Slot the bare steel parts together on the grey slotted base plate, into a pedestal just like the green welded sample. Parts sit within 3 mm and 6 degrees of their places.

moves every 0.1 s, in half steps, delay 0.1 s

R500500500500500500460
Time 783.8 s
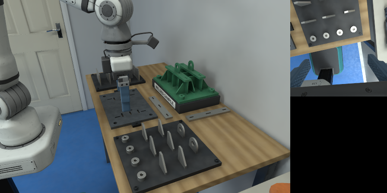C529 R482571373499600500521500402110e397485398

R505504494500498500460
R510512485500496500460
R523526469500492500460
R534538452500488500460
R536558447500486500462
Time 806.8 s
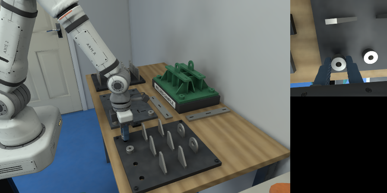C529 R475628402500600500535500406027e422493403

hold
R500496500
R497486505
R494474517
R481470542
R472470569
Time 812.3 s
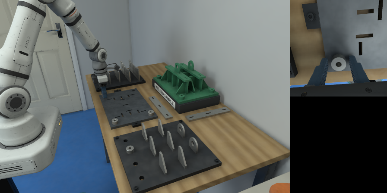C529 R438633496500600500535500406040e407499450

R500494500
R500484500
R505474491
R511470470
R521472446500500500503
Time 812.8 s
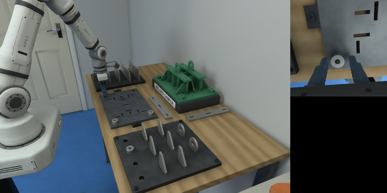C529 R439629493500600500535500406040e406497446

R530480423
R537486411
R538490405
R538492403
R539494401
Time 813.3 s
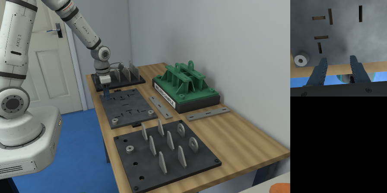C529 R449625469499600500535501406043e407492433

R542494400
R541494398
R542496396
R541496393
R543496394
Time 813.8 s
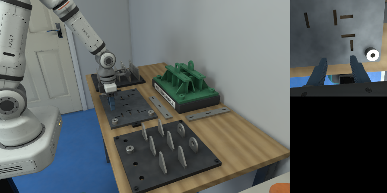C529 R458624445499600501535501406043e410490420

R542496396
R541498398
R541498398
R540498399
R539498401
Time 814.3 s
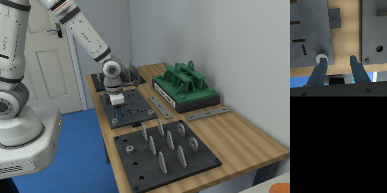C529 R468623419499600501535501406043e414490410

R538500403
R538502405
R537502409
R536506413
R532510424
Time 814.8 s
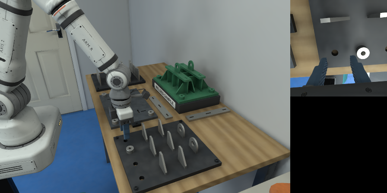C529 R477624396499600501535501406043e420492400

R524512445
R514512469
R505506487
hold
hold
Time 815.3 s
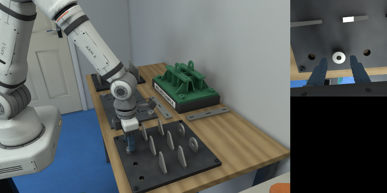C529 R481626388499600501535501406043e423495396

R500500500
R500506500
R500518500
R500528500
R500532500
R500526500498500499500
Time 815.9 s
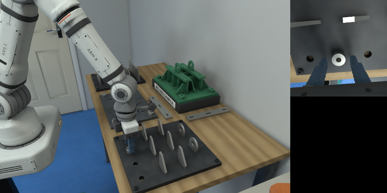C529 R481631388499600501535501406043e427497396

hold
hold
R498500499
R498500499500500500460
R500500500500500500460
